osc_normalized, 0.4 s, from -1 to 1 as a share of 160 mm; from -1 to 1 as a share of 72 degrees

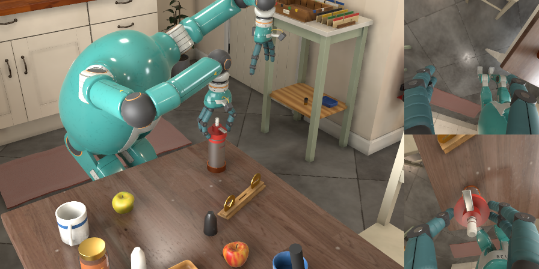R 465 -92 147, -1 -1 -100, -51 -86 1, 59, tips 0 -39 146, 12 37 146, -12 37 147. L 439 270 240, 0 0 -100, 0 -100 0, 126, tips 0 75 145, 12 -74 147, -12 -74 147. Base. Camera 1125 -1238 922, -46 73 -51, 85 53 0

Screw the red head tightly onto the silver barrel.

[0.000, -0.001, -0.011, 0.000, 0.000, -0.035, 0.36, 0.000, 0.163, -0.052, 0.000, -0.135, -0.030, 0.000, -0.135, -0.029, 0.000, 0.000, 0.000, 0.000, 0.000, 0.000, -1.00, 0.000, 0.000, 0.000, 0.000, 0.000, 0.000, 0.000, 0.000, 0.000, 0.000, 0.000, 0.000]
